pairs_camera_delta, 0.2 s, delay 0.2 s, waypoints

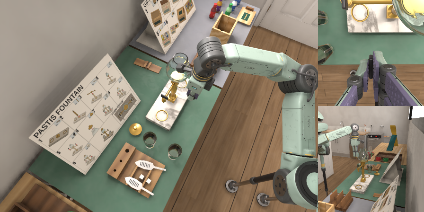R 125 -39 813, -7 43 90, 49 -77 41, 5. Base. Camera 961, 4 -44 -90

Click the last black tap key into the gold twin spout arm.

position x=+42 y=-84 z=+26 rotation rx=-0.2 ry=+0.7 rz=-1.8 grip=-5 | base forward=+0 left=+0 turn_left=+0.0
